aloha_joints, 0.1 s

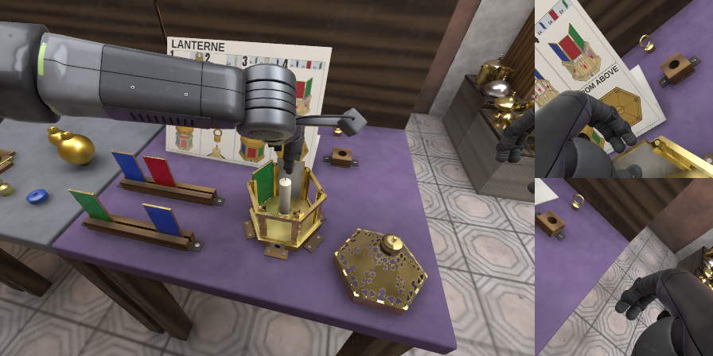R joints 142 71 -104 116 -94 79 -135, 490 -316 204, 0 0 -100, 100 1 0, 48, tips 15 15 125, 23 78 126, 6 79 126, -10 40 66, -21 39 60. L joints 130 21 -112 102 71 -63 83, 573 12 122, 8 -2 -100, -99 12 -8, 19, tips 15 -30 124, 23 -64 125, 6 -64 125, -10 -41 65, -22 -39 59. Torso joints 152. Base. Head 6 32. Camera 189 8 451, 71 10 -70, 11 -99 -3
[2.271, 0.358, -1.946, 1.779, 1.237, -1.094, 1.440, 0.20, 0.015, -0.030, 0.124, 0.023, -0.064, 0.125, 0.006, -0.064, 0.125, -0.010, -0.041, 0.065, -0.022, -0.039, 0.059, 2.476, 1.238, -1.822, 2.024, -1.648, 1.376, -2.358, 0.50, 0.015, 0.015, 0.125, 0.023, 0.078, 0.126, 0.006, 0.079, 0.126, -0.010, 0.040, 0.066, -0.021, 0.039, 0.060, 0.152, 0.000, 0.000, 0.000, 0.113, 0.560]

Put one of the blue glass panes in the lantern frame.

[2.307, 0.356, -1.950, 1.772, 1.276, -1.091, 1.422, 0.19, 0.015, -0.030, 0.124, 0.023, -0.064, 0.125, 0.007, -0.064, 0.126, -0.010, -0.040, 0.066, -0.022, -0.039, 0.059, 2.480, 1.238, -1.820, 2.024, -1.646, 1.379, -2.358, 0.50, 0.015, 0.015, 0.125, 0.023, 0.079, 0.126, 0.006, 0.079, 0.126, -0.010, 0.040, 0.066, -0.021, 0.039, 0.059, 0.151, 0.000, 0.000, 0.000, 0.114, 0.562]
